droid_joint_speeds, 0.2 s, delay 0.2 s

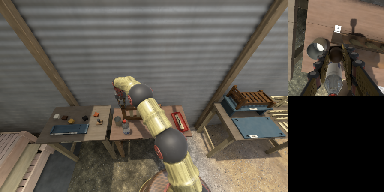R joints -21 50 18 55 0 56 -168, 751 274 237, 0 1 -100, 15 -99 0, 27. Torso joints 261. Camera 60 183 1082, 67 -11 -73, -15 -99 0

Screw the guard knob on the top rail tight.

[0.00, 0.00, 0.00, 0.00, -0.01, 0.00, 1.32, 0.87, 0.000]
